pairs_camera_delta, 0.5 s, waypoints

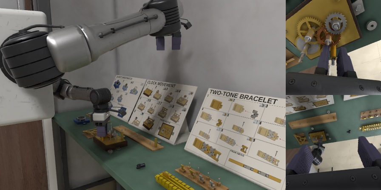R 108 -206 1000, 2 98 17, 54 14 -83, 94. L -188 176 1077, 2 98 17, -12 18 -98, 19. Base. Camera 424, -2 -98 -17

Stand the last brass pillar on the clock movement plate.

R: position x=+0 y=+0 z=+0 | L: position x=+4 y=-39 z=-8 rotation rx=+0.0 ry=-0.5 rz=-0.1 | base forward=+0 left=+0 turn_left=+0.0
